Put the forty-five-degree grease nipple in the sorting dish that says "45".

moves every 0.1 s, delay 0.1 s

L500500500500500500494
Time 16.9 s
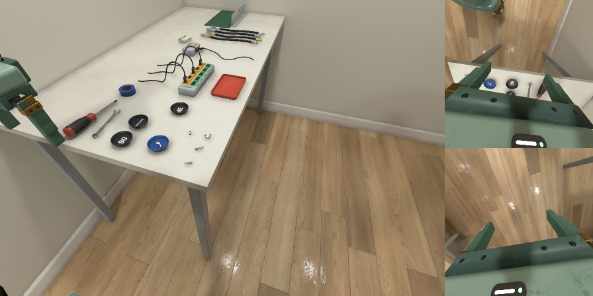C547 R624559293500600500408500540110e630530225 L416566320500600499408500539110e370537272

L503500502500498500500
L507502505500494500482
R500499499 L515505510500488500500
L524508517500481500479
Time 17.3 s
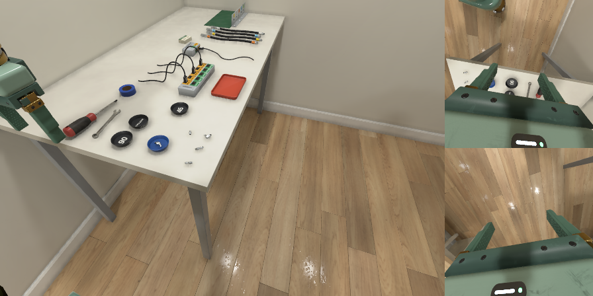C547 R624559293500600500408500540110e630530225 L417567321500600499406500535086e370537274

L531510522501475500500
L534512525501472500479
Re501500500 L536513526501470499500e519488534
L536514526501470499479e521484533
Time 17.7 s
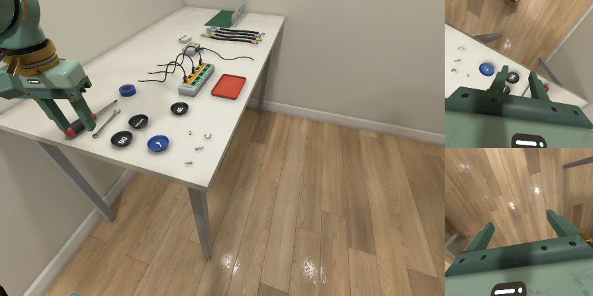C547 R624559293500600500408500540110e630530225 L431572331500600499400500497044e376535287

L535514527502470500500e522482531
L535518525501471500496e524483530
L533520524501471499500e526485528
L532523523502471499500e526488525
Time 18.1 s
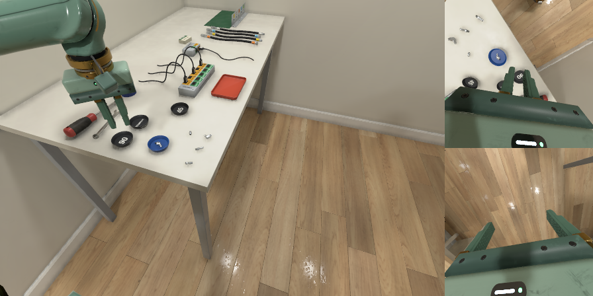C547 R624559293500600500408500540110e630530225 L446579342499600499410499456019e386528300

L528527521502471499500e527489523
L524529518502472499500e526492520
L517526513501477499500e519495514
L509521507501485499500e512495508
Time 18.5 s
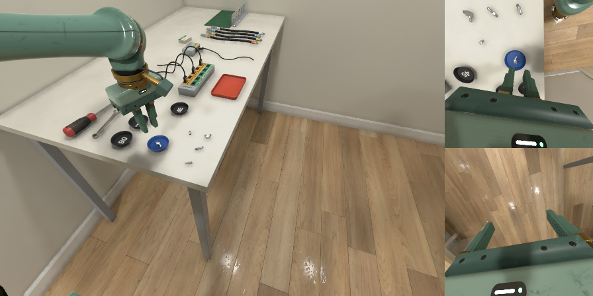C547 R624559293500600500408500540110e630530225 L457591350499600499435499424019e397523310

L504512503501492499500e506494503
hold
hold
hold
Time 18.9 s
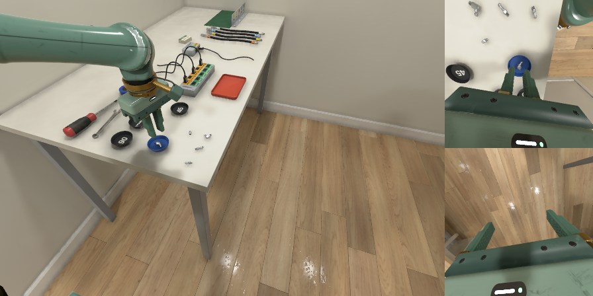C547 R624559293500600500408500540110e630530225 L459595351500600500444500417019e401521313

hold
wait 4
L499504499500499500500
L498510499
L498517498500498500500
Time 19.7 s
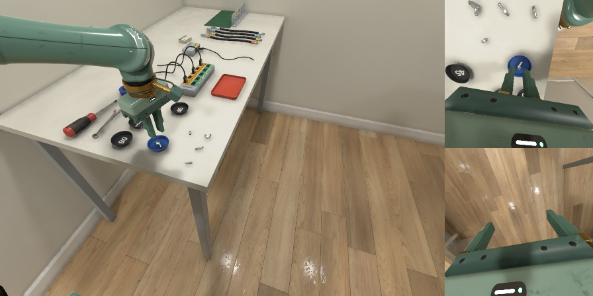C547 R624559293500600500408500540110e630530225 L459596351500600500444500417019e401522313

L498520498e504501503
L499518499
L499512500
L500509499
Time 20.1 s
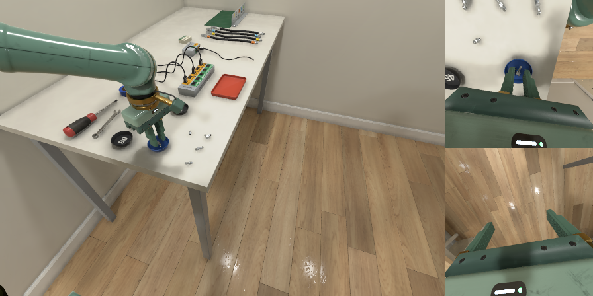C547 R624559293500600500408500540110e630530225 L458604351500600500445500416019e402523314

L500507500
Le504497502
hold
hold
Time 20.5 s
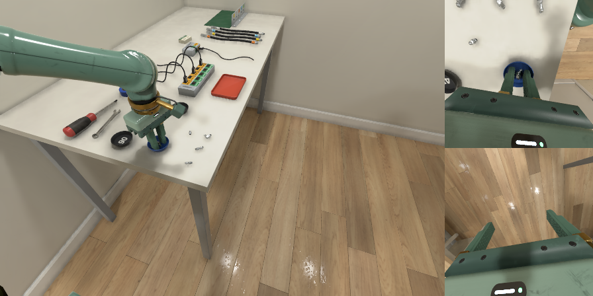C547 R624559293500600500408500540110e630530225 L458606351500600500446500416019e403523314

L499499499500500500481
hold
hold
hold
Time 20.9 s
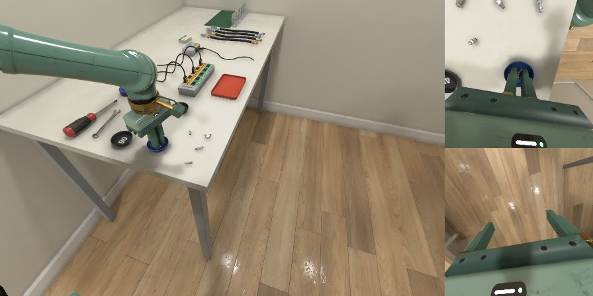C547 R624559293500600500408500540110e630530225 L458606351500600500445500416010e403522314

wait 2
L500493500501500500500
L500485500
L501476504502500500500
L502473511502500500500
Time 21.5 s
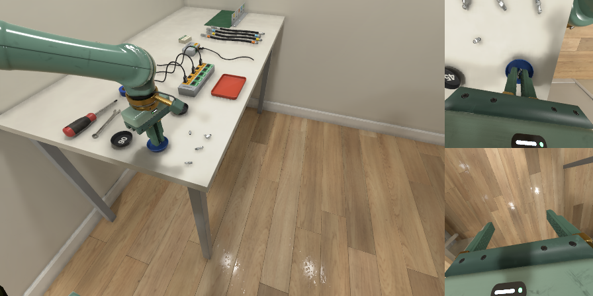C547 R624559293500600500408500540110e630530225 L458602351500600501445501416010e403521313

L505479525502500500500e510494505
L508487537503500499500e519499512
L511495546503500499500e527503515
L512497550504500499500e532504517
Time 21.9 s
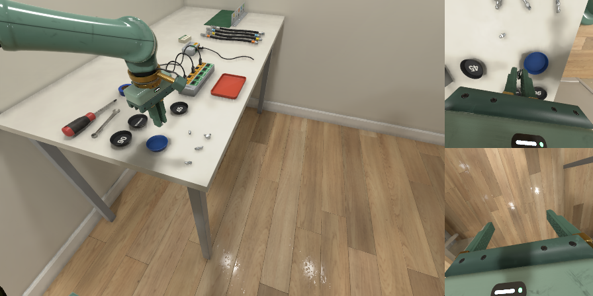C547 R624558293500600500408500540110e630529225 L460594363501600504445504416010e407517315

L512498552505500500500e535508517
L511501551505500500500
L509508543504500499500
L507513534504500499500
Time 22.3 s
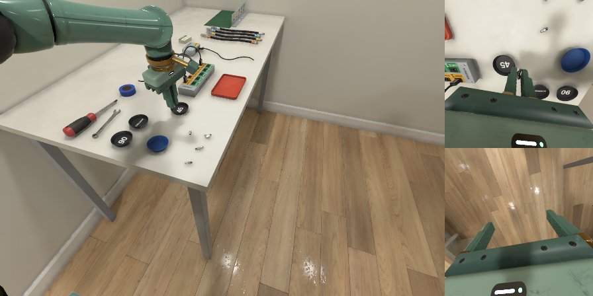C547 R624558293500600500408500540110e630530225 L465595384501600509446508416010e422521322

L504516519
L502515508503500500500
L500509503
hold
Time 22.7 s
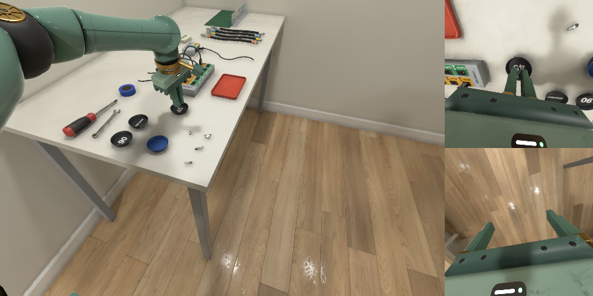C547 R624558293500600500408500540110e630530225 L467601392502599512446511417010e430527325

hold
L500500499
hold
L499503500
L499505501
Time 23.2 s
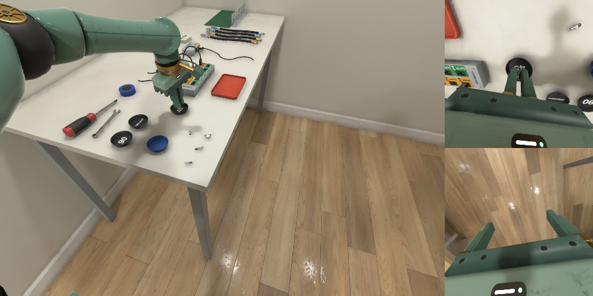C547 R624558293500600500408500540110e630530225 L467602392502599512446512417010e430528325

L499507501
L499507500
L499506500
L499504500
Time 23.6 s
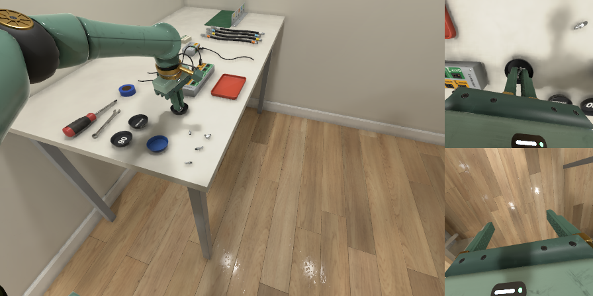C547 R624558293500600500408500540110e630530225 L467605392502599512446511417010e431529326

hold
hold
hold
L500500500500500500510
L500500500500500500506
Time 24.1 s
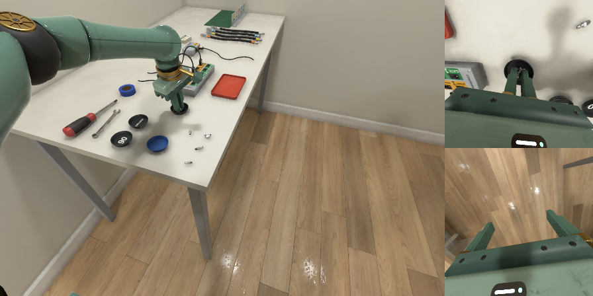C547 R624558293500600500408500540110e630530225 L466606392502599512446511417010e431530326

hold
L500499499
L500496499
L499491499
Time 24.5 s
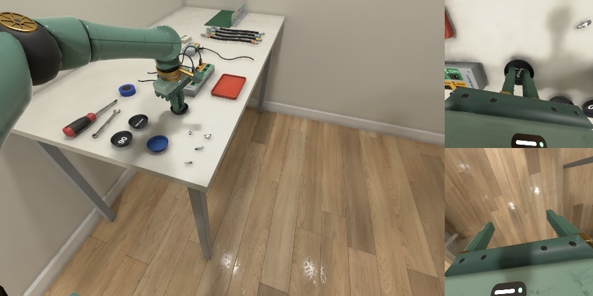C547 R624558293500600500408500540110e630530225 L467606392502599512446511417016e431530326

L499482499
L499471498
L499464493
L498461486e483479492
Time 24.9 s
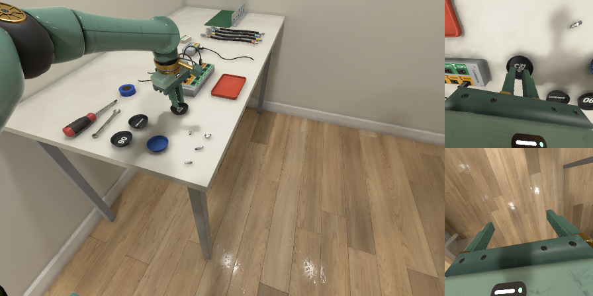C547 R624558293500600500408500540110e630530225 L466599392502599513446512417016e430526325

L496462481
L495464478
L496472480
L498481485
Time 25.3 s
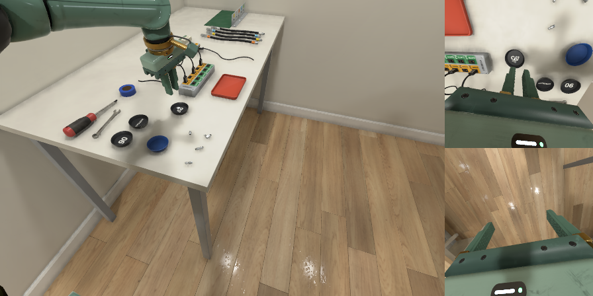C547 R624559293500600500408500540110e630530225 L465584385502599513446512417016e422517321

L499490491
L499496496
hold
hold
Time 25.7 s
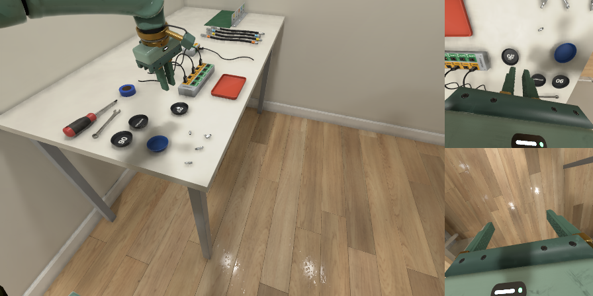C547 R624559293500600500408500540110e630530225 L465579381502599513446512417016e419514319

hold
hold
hold
hold
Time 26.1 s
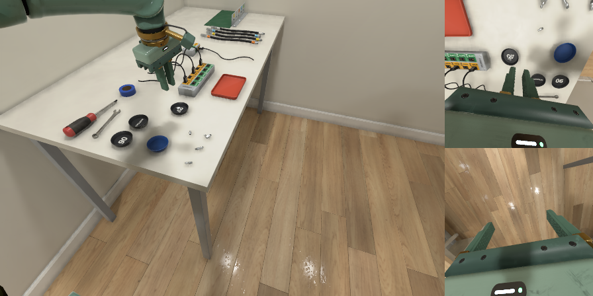C547 R624559293500600500408500540110e630530225 L465579381502599512446511417016e419514319

hold
hold
hold
hold
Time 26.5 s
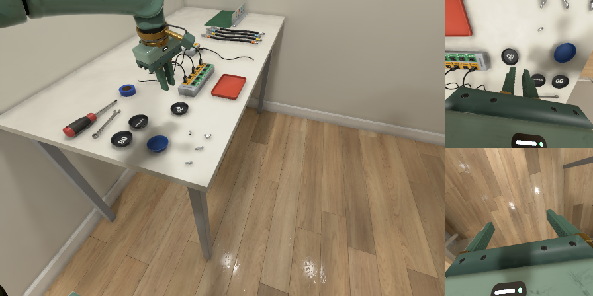C547 R624559293500600500408500540110e630530225 L465579381502599512446511417016e419514319

done
